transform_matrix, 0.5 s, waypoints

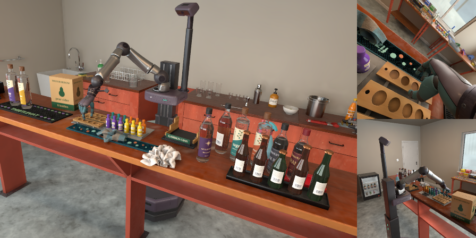R 610 -251 63, 0 0 -100, 100 -3 0, 33, tips 15 14 124, 15 80 125, 6 44 74, -10 40 66, -21 39 59. Base. Camera 1826 819 674, -88 -32 -35, -37 92 9
matrix: 0.032 0.999 0.004 0.610 0.999 -0.032 0.004 -0.251 0.004 0.004 -1.000 0.063; gripper: 0.033; thumb: 0.015 0.014 0.124; index: 0.015 0.080 0.125; middle: 0.006 0.044 0.074; ring: -0.010 0.040 0.066; little: -0.021 0.039 0.059
base: 0.000 0.000 0.000

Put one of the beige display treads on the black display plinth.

matrix: 0.032 0.999 0.000 0.609 0.999 -0.032 -0.005 -0.253 -0.005 0.000 -1.000 0.028; gripper: 0.035; thumb: 0.015 0.013 0.124; index: 0.015 0.081 0.126; middle: 0.006 0.043 0.075; little: -0.022 0.039 0.059
